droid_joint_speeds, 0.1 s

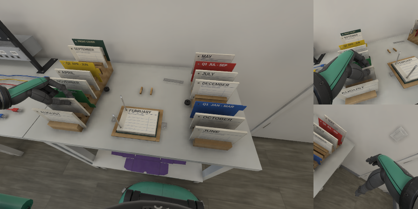R joints 116 105 -84 126 -93 76 -159, 404 -403 258, 1 1 -100, 100 0 1, 96, tips 15 -12 123, 21 106 124, 4 106 125, -13 107 122, -28 104 102. L joints 88 124 -96 134 111 -24 3, 371 356 128, 18 -47 -86, -98 -8 -16, 2, tips 15 -38 125, 24 -55 126, 6 -56 125, -9 -40 58, -21 -40 53. Torso joints 222. Base. Head 8 45. Camera 144 12 463, 59 10 -80, 14 -99 -2

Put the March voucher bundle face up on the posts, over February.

[0.00, -0.02, 0.00, -0.01, -0.01, 0.00, 0.01, 0.00, 0.000, 0.000, 0.000, 0.000, 0.000, 0.000, 0.000, 0.000, 0.000, 0.000, 0.000, 0.000, 0.000, 0.000, 0.000, -0.05, -0.05, 0.88, -0.04, 0.13, -0.82, 0.62, 1.00, 0.000, 0.000, 0.000, 0.000, 0.000, 0.000, 0.000, 0.000, 0.000, 0.000, 0.000, 0.000, 0.000, 0.000, 0.000, -0.001, 0.000, 0.000, 0.00, 0.00, 0.00]
